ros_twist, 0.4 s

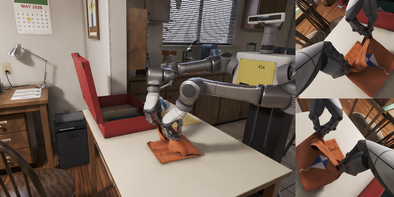R 701 -73 123, -37 0 -93, 82 47 -33, 0, tips 18 45 134, 25 52 135, 6 57 136, -11 52 131. L 701 73 122, -37 0 -93, -80 50 32, 0, tips 17 -42 135, 26 -55 136, 6 -55 134, -11 -51 131. Base. Camera 1175 681 522, -45 -84 -30, -88 47 3

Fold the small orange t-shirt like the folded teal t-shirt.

right_twist: {linear: {x: 0.047, y: 0.003, z: -0.064}, angular: {x: -0.01, y: 0.22, z: -0.02}}
right_gripper: {position: 0.000}
right_thumb: {thumb_x: 0.000, thumb_y: 0.000, thumb_z: 0.000}
right_index: {index_x: 0.000, index_y: 0.000, index_z: 0.000}
right_middle: {middle_x: 0.000, middle_y: 0.000, middle_z: 0.000}
right_ring: {ring_x: 0.000, ring_y: 0.000, ring_z: 0.000}
left_twist: {linear: {x: 0.053, y: 0.001, z: -0.061}, angular: {x: -0.01, y: 0.21, z: 0.00}}
left_gripper: {position: 0.000}
left_thumb: {thumb_x: 0.000, thumb_y: 0.000, thumb_z: 0.000}
left_index: {index_x: 0.000, index_y: 0.000, index_z: 0.000}
left_middle: {middle_x: 0.000, middle_y: 0.000, middle_z: 0.000}
left_ring: {ring_x: 0.000, ring_y: 0.000, ring_z: 0.000}
cmd_vel: {linear: {x: 0.000, y: 0.000}, angular: {z: 0.000}}
